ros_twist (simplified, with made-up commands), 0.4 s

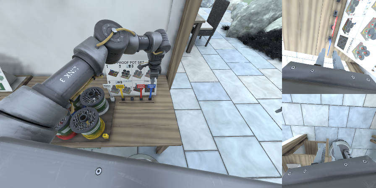R 410 -579 341, 0 0 -100, -91 -42 0, 26. L 620 6 246, 0 0 -100, 99 15 0, 24. Base. Camera 123 10 752, 60 9 -80, 14 -99 0

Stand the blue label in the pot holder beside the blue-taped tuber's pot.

right_twist: {linear: {x: 0.000, y: 0.000, z: 0.000}, angular: {x: 0.00, y: 0.00, z: 0.00}}
right_gripper: {position: 0.026}
left_twist: {linear: {x: 0.002, y: -0.003, z: -0.062}, angular: {x: 0.00, y: 0.00, z: 0.00}}
left_gripper: {position: 0.024}
cmd_vel: {linear: {x: 0.000, y: 0.000}, angular: {z: 0.000}}
